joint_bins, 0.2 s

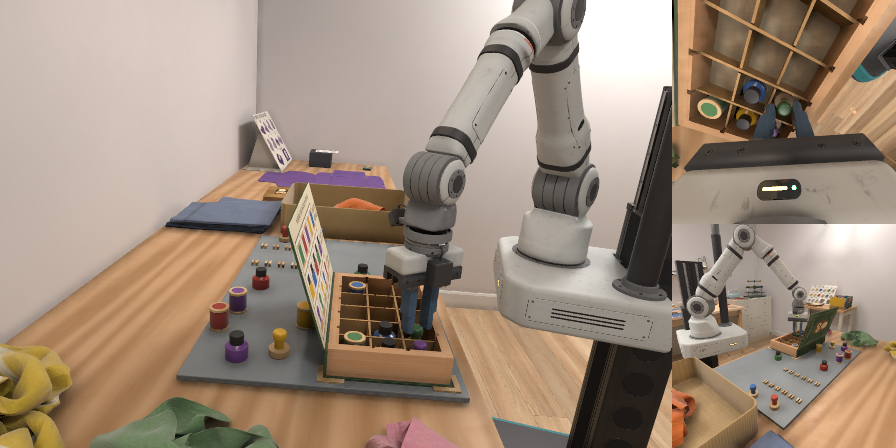R joints -60 32 107 1 41 106, 317 446 62, -1 0 -100, -72 -69 0, 24. Torso joints 452. Camera 286 1101 402, 24 -93 -29, -96 -27 7

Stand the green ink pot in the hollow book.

131 122 128 128 134 125 57 128
